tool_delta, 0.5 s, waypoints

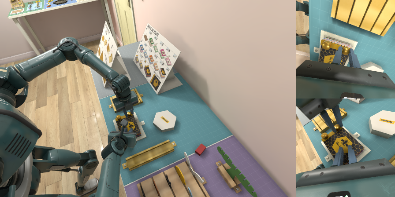R -141 662 381, 10 64 76, 99 0 -13, 15. L -147 660 484, 0 100 -1, 88 0 47, 22. Base. Camera 711, -5 75 66, 100 7 0

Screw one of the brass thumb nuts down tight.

R497500502500499500500 L500501502500501617494 B500500500
